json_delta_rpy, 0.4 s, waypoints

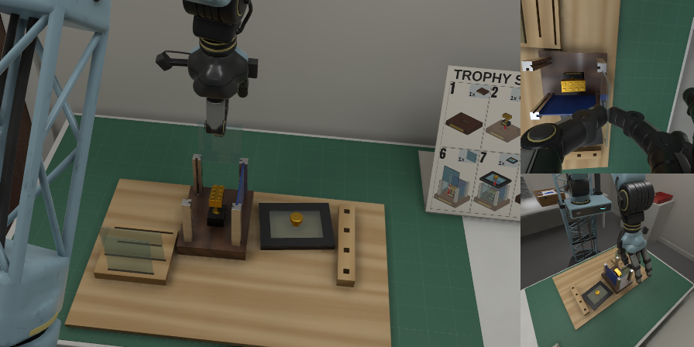R 759 11 229, 11 3 -99, 98 17 11, 0, tips 0 -11 175, 30 97 176, 0 8 177, -30 94 177. Camera -83 -277 963, 70 17 -70, 27 -96 3

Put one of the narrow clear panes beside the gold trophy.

{"arm": {"position": {"x": -0.9, "y": -0.5, "z": -50.8}, "thumb": {"thumb_x": 0.0, "thumb_y": 25.7, "thumb_z": -15.0}, "index": {"index_x": 0.0, "index_y": -0.4, "index_z": 0.2}, "middle": {"middle_x": 0.0, "middle_y": -40.5, "middle_z": -27.3}, "ring": {"ring_x": 0.0, "ring_y": -0.1, "ring_z": 0.1}}}
